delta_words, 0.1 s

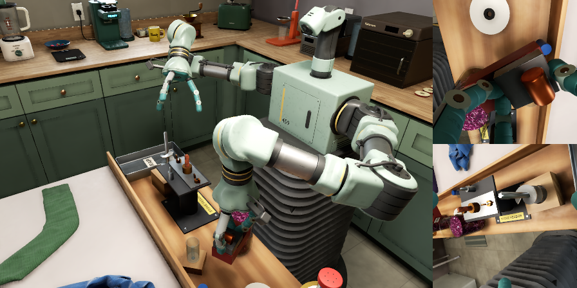R -130 444 932, -8 76 -64, 27 63 72, 142, tips 0 -82 147, 71 41 147, -71 41 147. L 45 537 492, 0 100 0, -50 0 -87, 31, tips 0 56 146, 5 -5 146, -5 -5 145. Base. Camera 725, 1 54 84, 100 -1 0

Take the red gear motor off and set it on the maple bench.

R away 1 tipaway 0t500500500m500500500 L down 58 away 1 ccw 2 open 5t500461491i468524465m529523469 B500500500
